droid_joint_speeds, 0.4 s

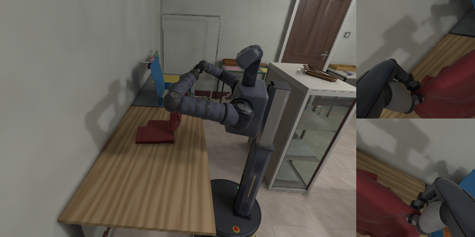R joints 80 63 -55 131 64 -86 61, 486 -215 1099, 16 9 -98, 99 5 16, 4, tips 17 31 124, 21 50 125, 7 50 125, -13 47 122, -28 49 109. L joints 101 21 -81 116 59 -92 89, 491 -28 1097, 15 -9 -98, -98 10 -16, 2, tips 16 -34 125, 21 -52 126, 6 -51 126, -13 -48 122, -27 -49 109. Torso joints 670. Base. Camera 123 1089 1607, 25 -83 -50, -95 -30 4

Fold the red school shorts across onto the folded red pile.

[-0.03, -0.21, -0.05, -0.25, -0.16, 0.13, -0.14, 1.00, 0.000, 0.000, 0.000, 0.000, 0.000, 0.000, 0.000, 0.000, 0.000, 0.000, 0.000, 0.000, 0.000, 0.000, 0.000, -0.02, 0.08, -0.04, -0.10, -0.11, 0.03, -0.07, 1.00, 0.000, 0.000, 0.000, 0.000, 0.000, 0.000, 0.000, 0.000, 0.000, 0.000, 0.000, 0.000, 0.000, 0.000, 0.000, 0.000, 0.000, 0.000, 0.000]
